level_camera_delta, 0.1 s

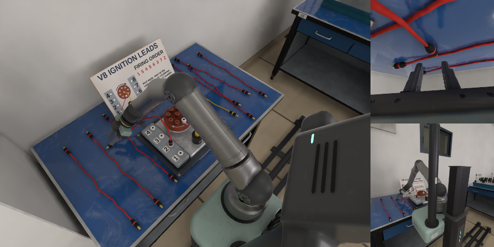R -353 915 538, -66 69 -30, 42 1 -91, 33. Base. Camera 1768, 0 82 57, 100 0 0

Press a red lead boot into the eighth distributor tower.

R493524497500500500500 B500500500
